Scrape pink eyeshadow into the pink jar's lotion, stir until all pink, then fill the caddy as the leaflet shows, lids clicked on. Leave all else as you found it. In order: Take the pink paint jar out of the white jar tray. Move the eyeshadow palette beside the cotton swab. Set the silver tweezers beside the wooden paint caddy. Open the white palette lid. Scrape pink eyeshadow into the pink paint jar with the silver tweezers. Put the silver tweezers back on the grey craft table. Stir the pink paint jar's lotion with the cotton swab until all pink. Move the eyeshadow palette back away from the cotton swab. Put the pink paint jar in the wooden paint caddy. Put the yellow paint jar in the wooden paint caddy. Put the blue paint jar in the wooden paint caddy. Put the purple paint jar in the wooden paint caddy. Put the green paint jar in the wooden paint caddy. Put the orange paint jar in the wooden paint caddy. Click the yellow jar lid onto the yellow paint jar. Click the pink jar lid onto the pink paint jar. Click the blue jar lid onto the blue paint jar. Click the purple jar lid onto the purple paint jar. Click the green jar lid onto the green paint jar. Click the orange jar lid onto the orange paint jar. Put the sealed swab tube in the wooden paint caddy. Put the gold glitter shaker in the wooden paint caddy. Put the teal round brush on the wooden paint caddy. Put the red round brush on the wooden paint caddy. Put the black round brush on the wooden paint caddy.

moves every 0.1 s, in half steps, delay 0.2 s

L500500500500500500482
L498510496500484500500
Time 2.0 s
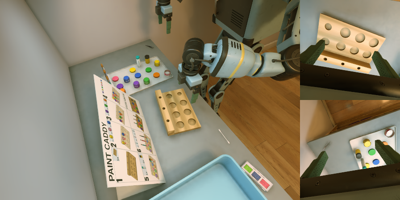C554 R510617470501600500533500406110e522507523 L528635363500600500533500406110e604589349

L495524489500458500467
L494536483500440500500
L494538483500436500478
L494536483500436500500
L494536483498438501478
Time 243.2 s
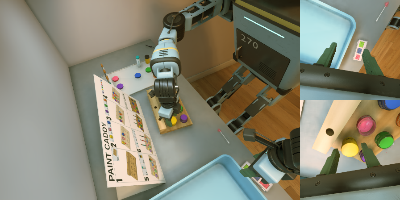C554 R512657339515599493543500590052e517588417 L564627281492599512580500560060e642592260

R502502499498500501500
R500500500498500501480
hold
hold
hold
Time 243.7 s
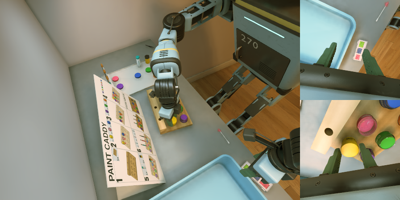C554 R513658338516598492543501590039e517589418 L564627281492599512580500560060e642592260

hold
hold
R500508500500500500490
R502516499
R502524499
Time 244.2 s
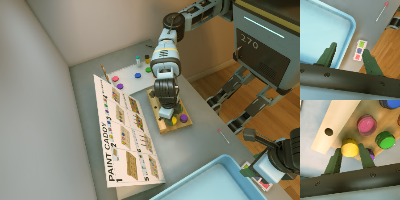C554 R513658339516598492543501590039e517589418 L564627281492599512580500560060e642592260

R503530501
hold
hold
R502514499
R500502500502500499513
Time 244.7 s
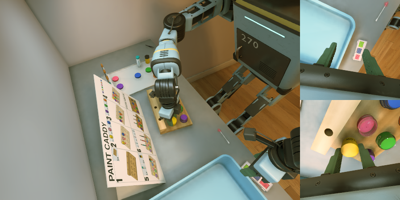C554 R513658338515598491543501590039e518589417 L564627282492599511580500560060e642592260

R500500500
hold
hold
hold
hold
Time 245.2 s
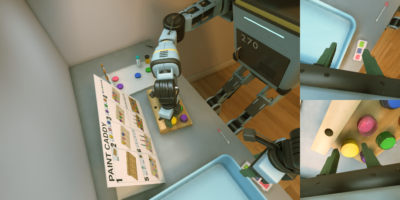C554 R513658338516598492543500590052e517589417 L564627281492599512580500560060e642592260

R500478500
R496454506e491468509
R470450533503492505500
R443462560505484511500
R428476574504480513500
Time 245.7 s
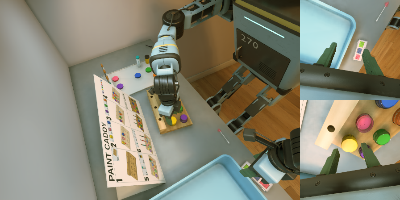C554 R511652340515599492543500590052e517586418 L564627281492599512580500560060e642592260

R424484576505478515500
R425494578505480515500
R426500575505480515500
R424506576505480515500
R424506576504480516500
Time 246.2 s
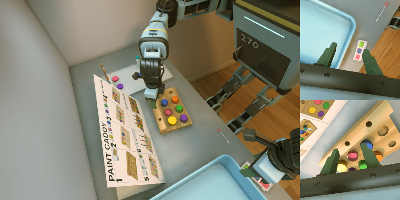C554 R492647360502600499525501597052e510579433 L564627281492599512580500560060e642592260

R424506576503480514500
R424506576503480514500
R426506575502480517500
R424504576502480517500e497492557
R423504574499480516500e498496555
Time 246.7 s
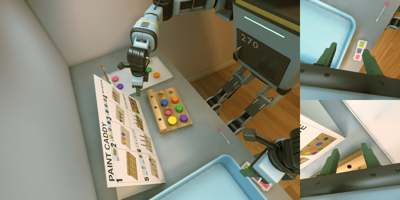C554 R471649381488599500505500600052e507578448 L564627281492599512580500560060e642592260

R425504573499480516500e501502555
R426508575499480516500e504504552
R425508573499480516500
R425512573497480517500
R427520573496480515500
